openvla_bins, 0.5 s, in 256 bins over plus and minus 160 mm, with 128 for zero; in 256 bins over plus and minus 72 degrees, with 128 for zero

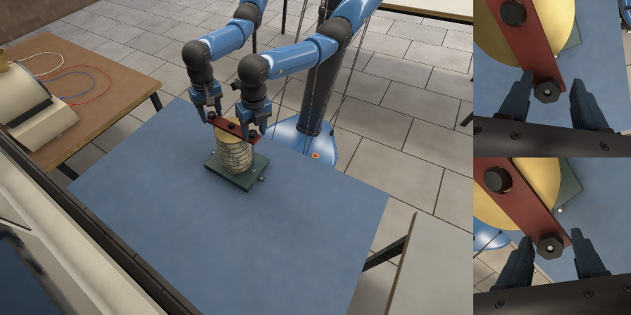R -89 -148 797, 9 57 82, -87 44 -21, 48. L 55 -79 731, 7 59 81, 92 -35 17, 48. Base. Camera 800, -8 -58 -81

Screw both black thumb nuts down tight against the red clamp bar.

129 129 130 127 141 151 130 129 128 127 130 131 127 130 128 128 128
